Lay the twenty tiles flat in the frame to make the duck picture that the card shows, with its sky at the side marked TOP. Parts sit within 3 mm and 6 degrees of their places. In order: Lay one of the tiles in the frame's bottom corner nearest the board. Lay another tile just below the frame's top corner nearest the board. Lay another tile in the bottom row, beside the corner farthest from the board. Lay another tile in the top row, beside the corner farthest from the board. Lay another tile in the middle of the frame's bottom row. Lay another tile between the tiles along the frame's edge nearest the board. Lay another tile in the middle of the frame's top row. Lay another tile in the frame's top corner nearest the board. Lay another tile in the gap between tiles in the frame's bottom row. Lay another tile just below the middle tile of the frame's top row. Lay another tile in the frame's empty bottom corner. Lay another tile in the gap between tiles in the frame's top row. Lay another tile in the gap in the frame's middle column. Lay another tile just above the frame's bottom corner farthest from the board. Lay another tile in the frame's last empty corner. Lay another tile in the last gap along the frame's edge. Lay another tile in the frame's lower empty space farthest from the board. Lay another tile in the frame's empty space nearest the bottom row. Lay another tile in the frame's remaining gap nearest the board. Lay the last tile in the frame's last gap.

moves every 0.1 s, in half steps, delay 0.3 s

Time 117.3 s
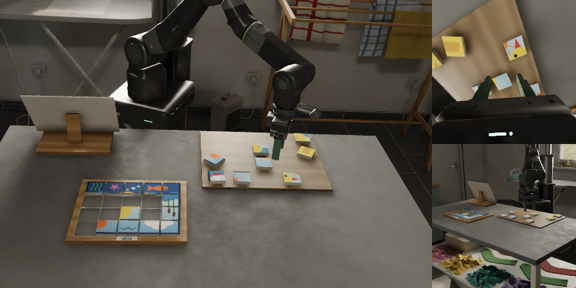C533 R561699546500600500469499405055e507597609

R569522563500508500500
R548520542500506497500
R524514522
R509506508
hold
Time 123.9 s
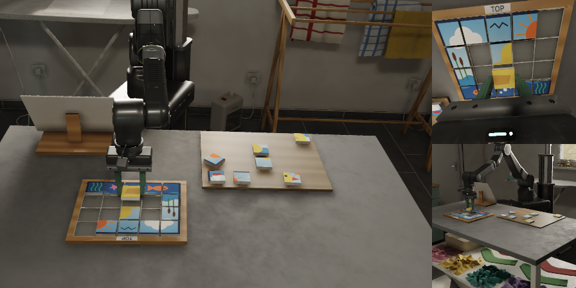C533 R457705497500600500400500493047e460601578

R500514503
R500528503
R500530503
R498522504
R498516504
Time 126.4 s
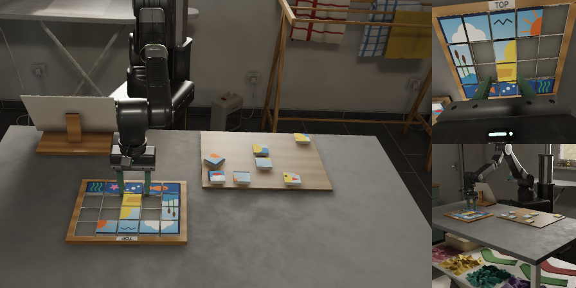C533 R461704499500600500400500493055e461601579

R602492560500498500500
R604498559
R604506561502498499500
R604512561502496499500
R594516556
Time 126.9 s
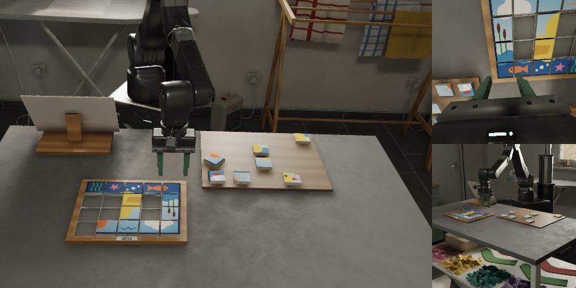C533 R484699511500600500400500492055e472592590

R578520545
R553520532
R528514519
R509506508
R502502503
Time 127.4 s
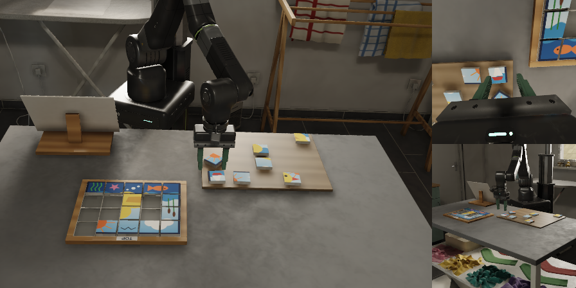C533 R511703527500600500400500490055e485591598

hold
hold
hold
R498514501500498500500
R498530501
R498532504
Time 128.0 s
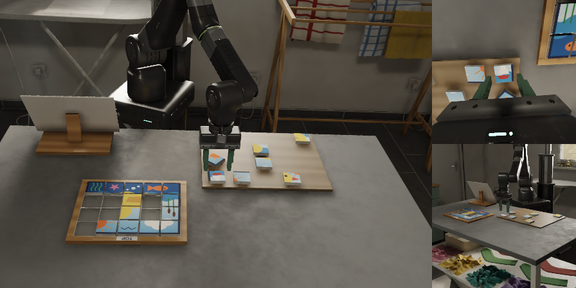C533 R514705528500600500400500490055e487592598

R498524504497500500488
R500512503
R498502501500500500500
R498498501
hold
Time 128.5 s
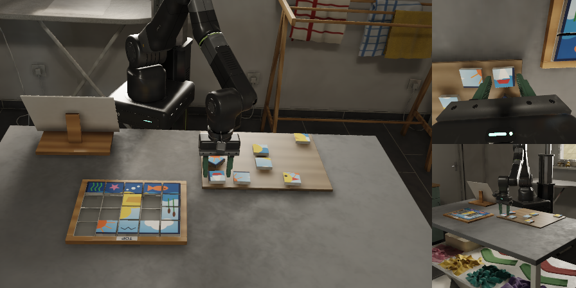C533 R514711528500600500401500489055e488594596

hold
hold
R500498503500500500495
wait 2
R498480501
R496460501
R485452497
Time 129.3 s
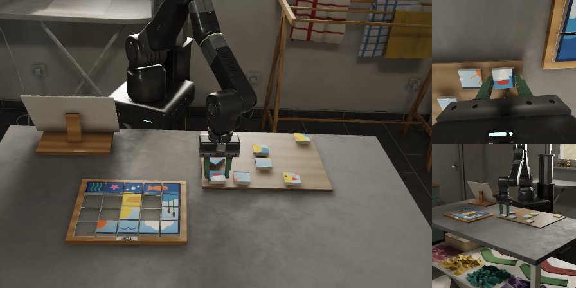C533 R514712528500600500401500489047e489595596

R470454491
R440462478
R413468466500502500500
R396480461
R391490458500502500500
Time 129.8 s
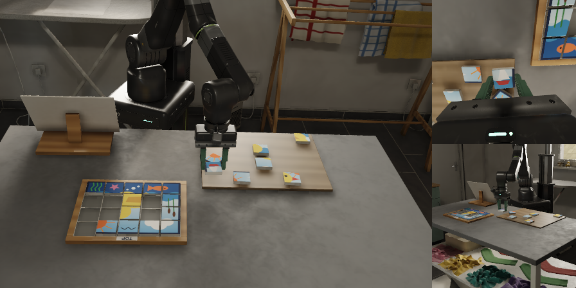C533 R509702527500600500401500489047e485591598

R390496459
R390498459498502501500
R390498459
R390498459500502500500
R390500459500502500500
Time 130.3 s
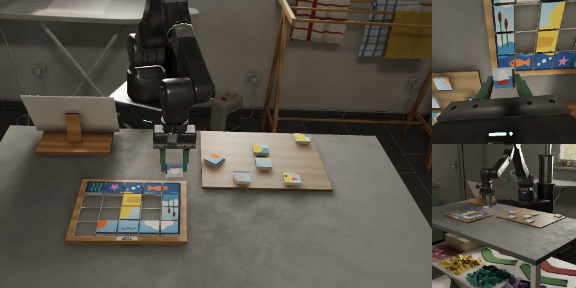C533 R481699515500600501400500491047e472590593

R391502458498502501500
R391508458498502501500
R392512460
R407516466500502500500
R429518474
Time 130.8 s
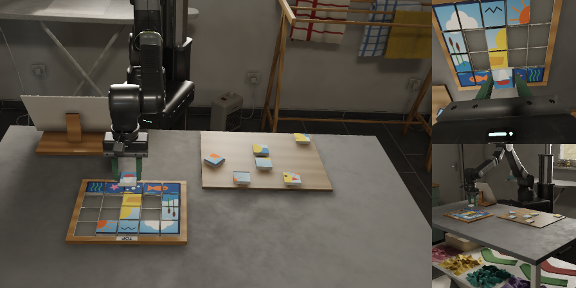C533 R451699503500600500400500493047e458594585

R456514486
R479508496
R494502499
hold
hold
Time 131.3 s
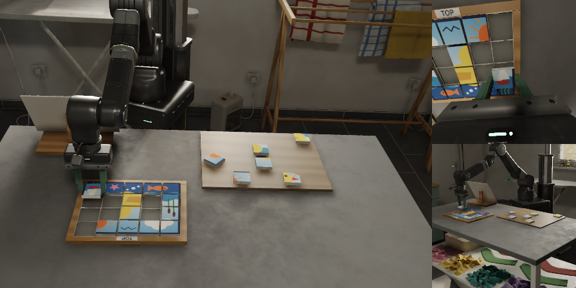C533 R432704496500600500400500494047e448602577

hold
R500512503
R500528503
R501530502
R501522502
R500516503
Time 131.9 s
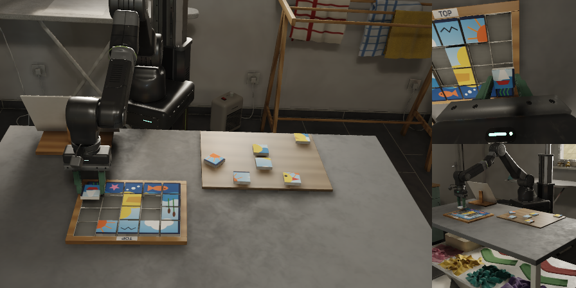C533 R431705495500600500400500494047e447603576

R500512503
hold
R500500503
hold
hold
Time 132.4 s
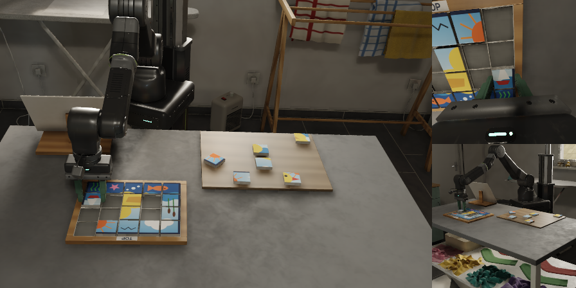C533 R432712495500600500400500494047e447606574

R500500503500500500510
R498500501500500500508
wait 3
R500496503
R500488503
R500472503
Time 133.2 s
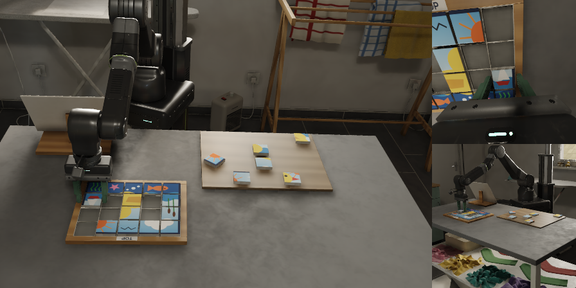C533 R432712495500600500400500494055e447606573

R508460507500502500500
R519454515500506500500
R543454532500510500500
R572460550500516500500
R592472563500522500500
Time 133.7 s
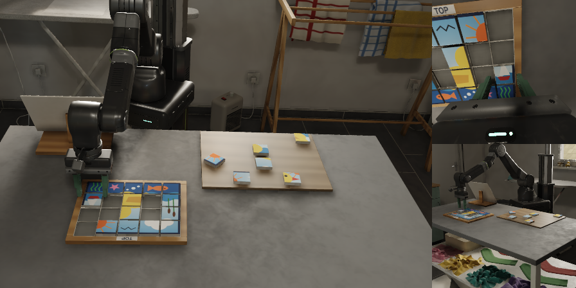C533 R433706496500600500400500495055e448603575

R602484570500526500500
R605492573500528500500
R605496573500526500500
R605498573500526500500
R605500573500526497500
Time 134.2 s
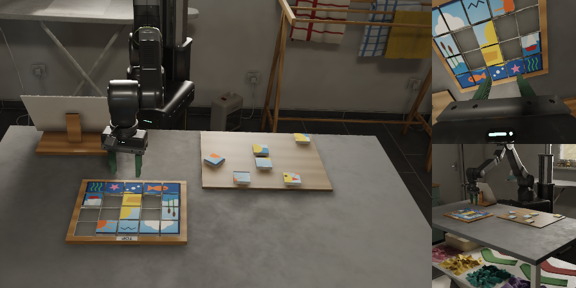C533 R455699511500600500401500514055e457591588

R605500573500526497500
R605500573500526500500
R606506575500526500500
R606512575502526499500
R596518567502524499500
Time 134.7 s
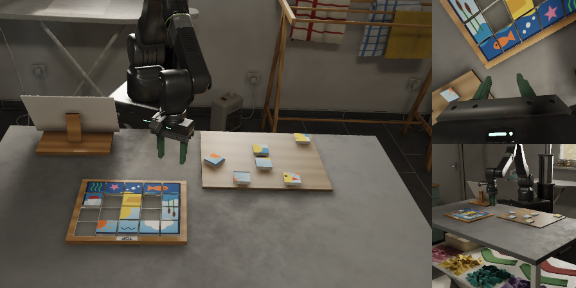C533 R484699530500600500407500538055e470584601

R579520555499522498500
R554518539499516498500
R529514521
R511508507502502499500
hold
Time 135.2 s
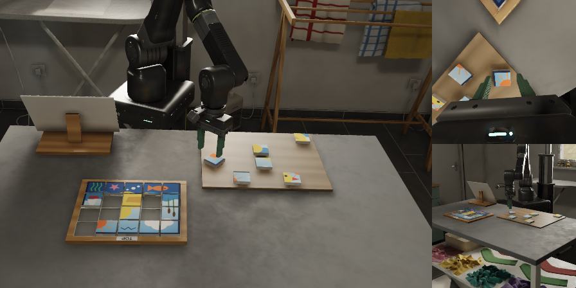C533 R510703548499600499418500557055e482582610

hold
hold
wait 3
R497500502
hold
hold
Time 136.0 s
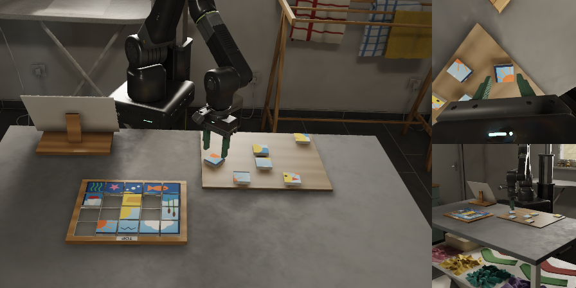C533 R512705549500600500419500559055e485583611

hold
R498514501
R498530501
R500532500
R498524501500502500488
R498512501
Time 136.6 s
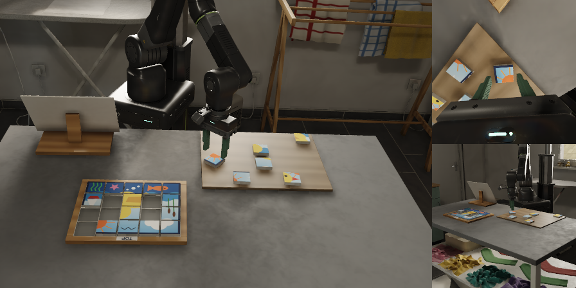C533 R512706549500600500419500559055e485583610

hold
hold
hold
R498500501500500500495
hold
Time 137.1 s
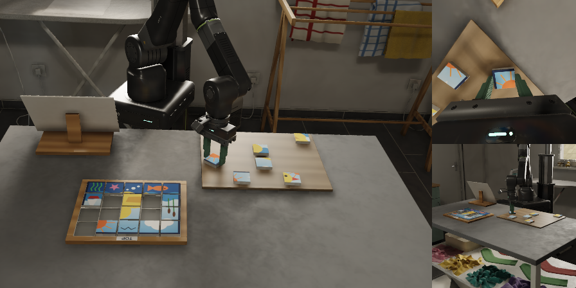C533 R512712549500600500420500560047e487586607

hold
R498480501
R497460500
R488452491499502498500
R473456475500508500500
R449462451500516500500
R428470430500522500500
R412482416500526500500
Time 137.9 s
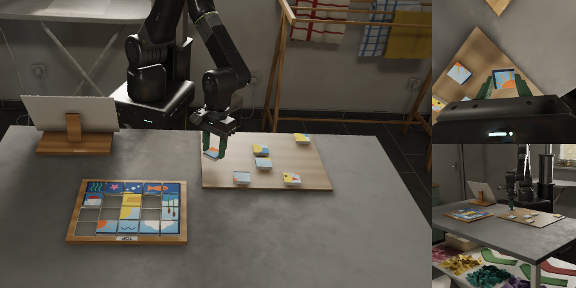C533 R510704547500600500421500561047e484583610

R410490410500528500500
R409496409498530501500
R407498410498530501500
R407498410498530501500
R407498410498528501500
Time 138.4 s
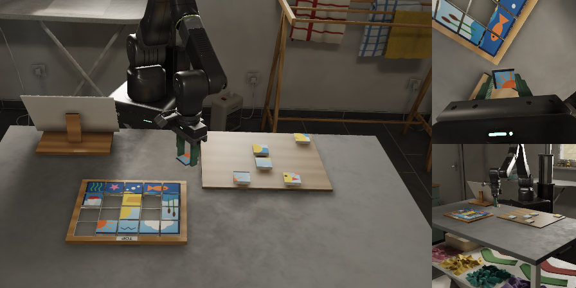C533 R490699526501600501437500577047e475585601

R407498410498528501500
R407498410500530500500
R407500410499530498500
R408504412497528500500
R408508412498528501500
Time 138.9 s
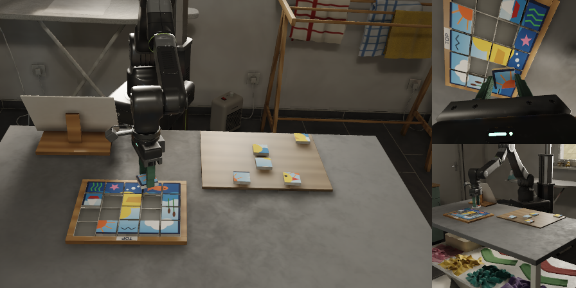C533 R464699501500600501460499592047e464596585

R410512413498528501500
R422518426498524501500
R440518443498518501500
R465512464497512500500
R483506485
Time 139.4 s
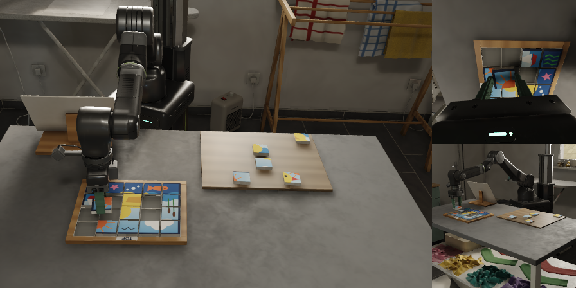C533 R442701478500600501484499599047e453616567

R496500498500502500500
hold
hold
R500498503
hold
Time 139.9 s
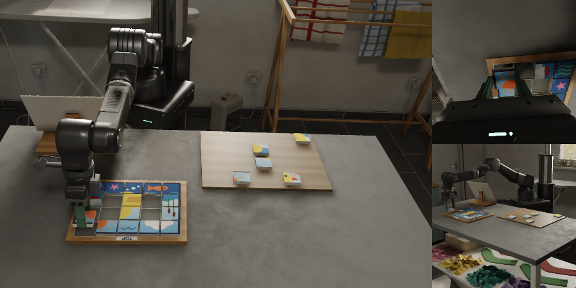C533 R433704469500600500494500600047e448629560

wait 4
R501512504
R501526504
R500530503
R498522501
R500516503
R500512503
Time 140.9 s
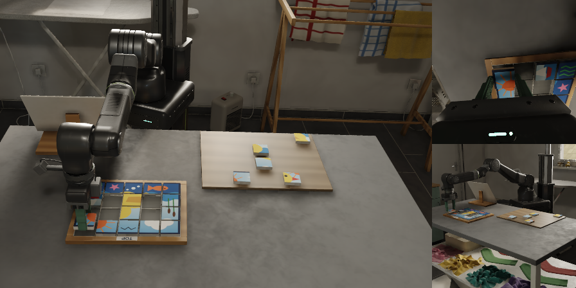C533 R433708470500600500494500600047e448630559

hold
hold
hold
R498500501500500500510
R498500501500500500508
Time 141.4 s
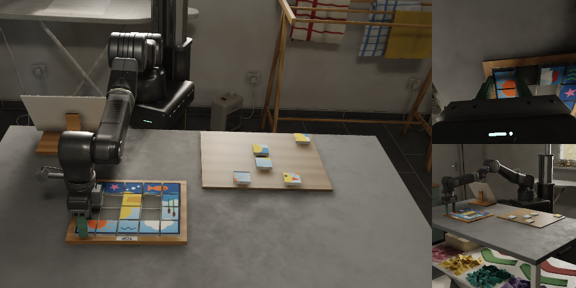C533 R433712470500600500494500600047e448632559

hold
hold
R498498504
hold
R500486503
R501472502
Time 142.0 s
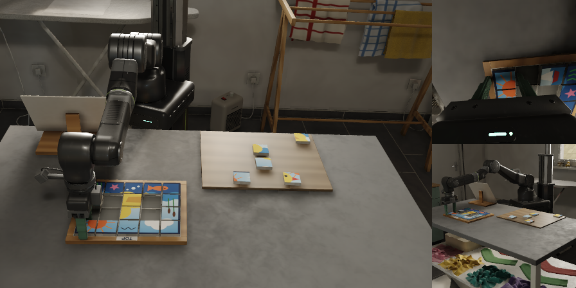C533 R433713469500600501494499600056e448633558

R506460505
R518454514
R541454529
R567460544
R587472556500502500500
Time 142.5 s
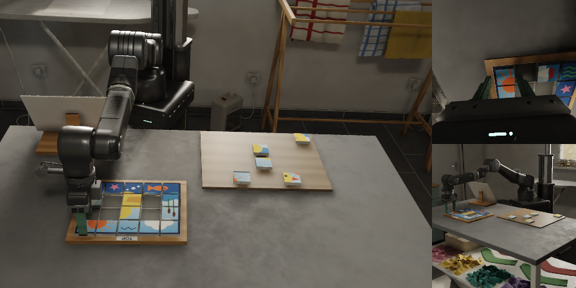C533 R434708470500600500494500600055e448630559

R598484561
R600492564500502500500
R600496564
R600498564
R600498564500502500500
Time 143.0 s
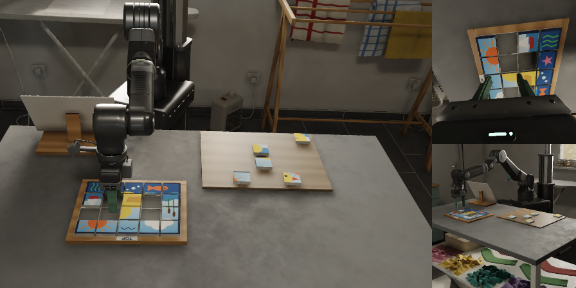C533 R453699481500600500495500600055e458612570

R600498564
R600496564500502497500
R600496564500502497500
R600498564500502500500
R600500564500502500500
